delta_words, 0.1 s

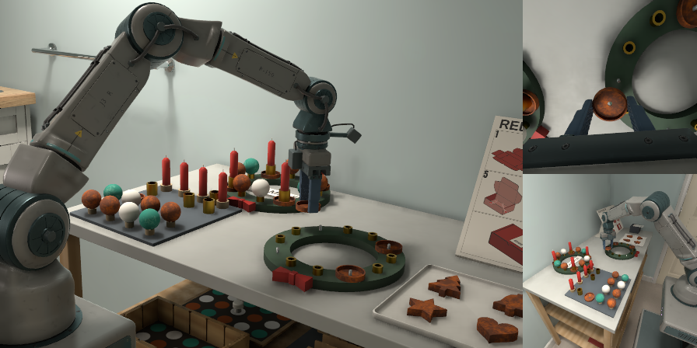R 113 415 1230, 0 100 0, 23 0 -97, 50. Base. Camera 491, 1 28 96, 100 -3 0

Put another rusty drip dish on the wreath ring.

R right 23 down 17 near 10 tipaway 0 close 5 B500500500
